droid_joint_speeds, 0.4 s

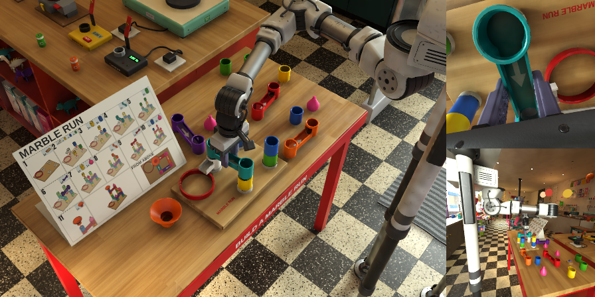R joints 31 90 -103 120 -97 79 -77, 606 193 103, 0 0 -100, 23 97 0, 30. Torso joints 672. Base. Camera 207 993 1145, 31 -59 -74, -89 -46 0

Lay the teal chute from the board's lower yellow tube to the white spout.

[-0.01, -0.02, -0.04, -0.01, -0.04, -0.02, 0.00, 1.00, 0.000, 0.000, 0.000, 0.000]
